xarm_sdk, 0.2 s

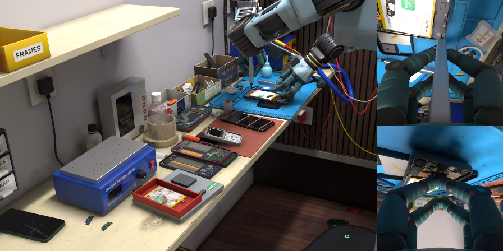R 378 -23 41, 54 47 -70, -66 75 0, 0, tips 17 -8 128, 19 1 126, -19 5 130, -19 -5 129. L 507 -45 86, 4 -17 -98, 93 36 -3, 7, tips 19 13 131, 19 -10 131, -19 -3 129, -19 7 131. Base. Camera -528 1255 645, 66 -62 -42, -70 -71 -5
right.set_servo_cartesian([378.0, -22.9, 40.5, -179.7, 45.3, -138.5])
right.set_gripper_position(0)
right.move_thumb(17.1, -8.3, 128.1)
right.move_index(18.6, 1.0, 126.2)
right.move_middle(-18.6, 5.4, 129.6)
right.move_ring(-18.6, -4.8, 129.1)
left.set_servo_cartesian([506.5, -45.3, 86.0, -178.4, 9.8, 111.2])
left.set_gripper_position(53)
left.move_thumb(18.8, 13.1, 130.7)
left.move_index(18.6, -10.1, 131.0)
left.move_middle(-18.6, -2.9, 128.8)
left.move_ring(-18.6, 7.0, 131.0)
base.move(0.0, 0.0, 0.0)

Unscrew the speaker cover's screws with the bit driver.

right.set_servo_cartesian([379.9, -24.0, 30.7, -180.0, 45.0, -138.8])
right.set_gripper_position(2)
right.move_thumb(18.9, 1.7, 123.9)
right.move_index(18.6, -12.3, 119.2)
right.move_middle(-18.6, -14.0, 117.8)
right.move_ring(-18.6, 14.1, 117.9)
left.set_servo_cartesian([496.0, -44.0, 85.5, -178.4, 10.0, 72.9])
left.set_gripper_position(0)
left.move_thumb(18.8, -2.8, 124.1)
left.move_index(17.6, 14.2, 117.8)
left.move_middle(-18.6, 15.0, 118.2)
left.move_ring(-18.6, -15.2, 118.1)
base.move(-0.1, 0.0, 0.0)
